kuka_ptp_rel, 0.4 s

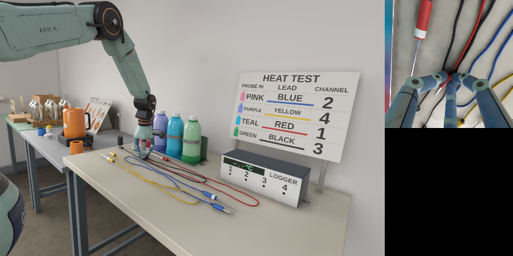R joints -28 54 81 -1 36 -152, 503 294 19, 2 6 -100, -100 -1 -2, 7, tips 0 -12 147, 7 9 148, -7 9 147. Torso joints 282. Base. Camera 97 -516 345, 63 75 -20, 77 -64 6

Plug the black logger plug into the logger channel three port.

PTP_REL {A1 0.20, A2 -1.93, A3 0.89, A4 -0.44, A5 1.30, A6 0.85}
GRIP(0.0)
SET_thumb({thumb_x 0.0, thumb_y -12.7, thumb_z 6.3})
SET_index({index_x 2.6, index_y 1.8, index_z 0.6})
SET_middle({middle_x -3.0, middle_y 1.8, middle_z 2.3})
